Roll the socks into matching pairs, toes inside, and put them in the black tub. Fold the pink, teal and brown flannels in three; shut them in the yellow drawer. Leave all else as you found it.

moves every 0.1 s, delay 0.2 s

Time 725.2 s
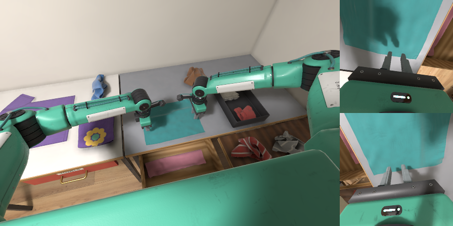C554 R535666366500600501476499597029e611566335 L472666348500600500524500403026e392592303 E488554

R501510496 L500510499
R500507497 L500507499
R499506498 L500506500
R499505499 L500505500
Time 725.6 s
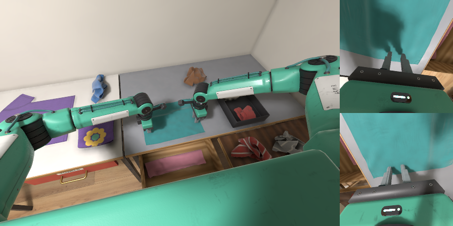C554 R536673364499600500476499597026e611569334 L473673348500600500524500403026e394595303 E488554

R499503499 L500504499
R500502499 L500502499
R500502499 L500501499
hold
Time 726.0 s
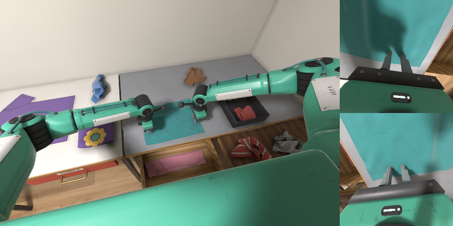C554 R536675364499600500476500597026e611571334 L473675348500600500524500403026e395597302 E488554

L499501499
hold
hold
R500502499501500500494 L499501499500500500494
hold
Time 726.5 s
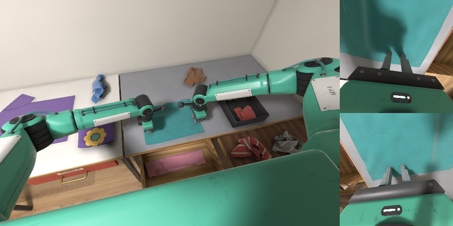C554 R536676364500600500476500597026e610571335 L473676349500600500524500403026e395597303 E488554

hold
hold
R500502500500500500497 L499501499500500500497
hold
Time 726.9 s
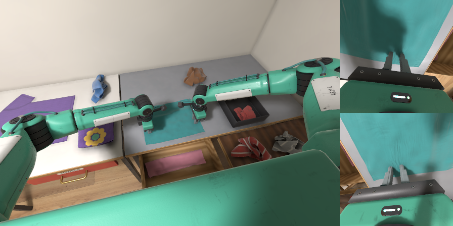C554 R536675364500600501476499597020e610571335 L473676349500600500524500403021e395597303 E488554

R500502500500500500496 L500501499500500500496
hold
R500502499500500500496 L499501499501500500496
hold
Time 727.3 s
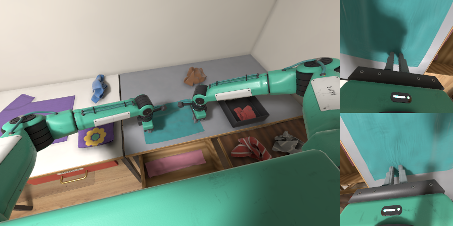C554 R536676364500600500476500597014e610571335 L473676349500600500524500403014e395597303 E488554

L499501499500500500500
hold
R500502500501501500497 L499501500500500500497
L499501500500500500506
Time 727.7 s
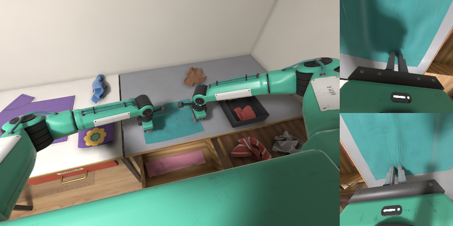C554 R536676364500600500476500597010e610571335 L473676349500600500524500403010e395597303 E488554

R500502499500500500503
hold
R501502499500500500497 L499501499500500500497
hold
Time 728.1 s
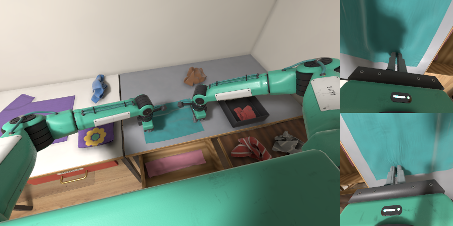C554 R536676364500600501477499597007e610571335 L473676349500600500524500403006e395597303 E488554

L499501499501500500507
R500502499500500500507
L499501499500500500500
hold
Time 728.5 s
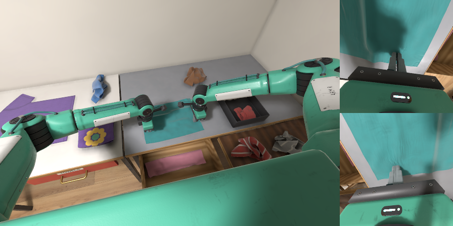C554 R536676364500600501477499597000e610571335 L473676349500600501524501403004e395597303 E488554

hold
R500502499500500500497 L499501499500500500497
hold
hold
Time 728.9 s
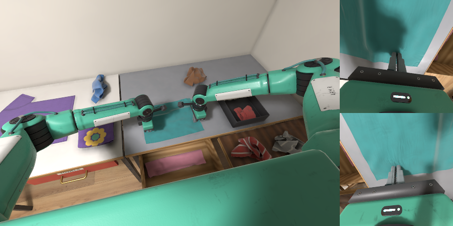C554 R536676364500600501477499597004e610571335 L473676349500600500524500403004e395597303 E488554

R500502499500500500504
hold
hold
R500502499500500500490
hold
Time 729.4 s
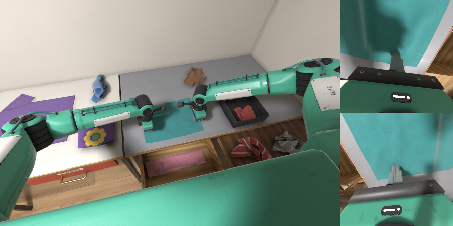C554 R536676364500600500476499597000e610571335 L473676349500600500524500403000e395597303 E488554

hold
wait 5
R500498499 L499497499
R500494500 L499494499
R500491500 L500491500
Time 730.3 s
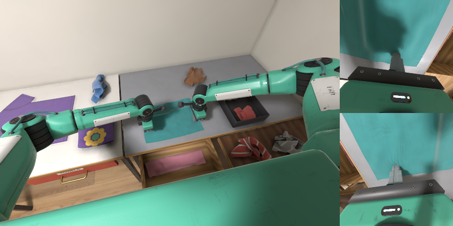C554 R536676364500600500476500597000e610571335 L473676349500600500524500403000e395597303 E488554

R499490500501500500523 L500490500500500500523
R499493502 L499492501
R498496504499500500536 L498496503500500500540
R498498505e492497505 L498499505499500500525
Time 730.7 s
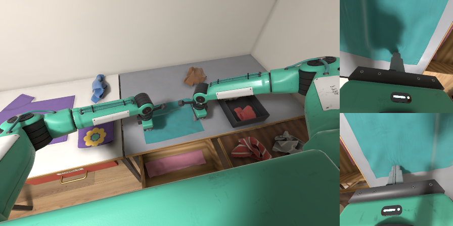C554 R536673364500600501477499597010e611570334 L473673349500600500523500403000e395595303 E488554

R498498505e493499504 L498499504
Re495499503
hold
L499499499
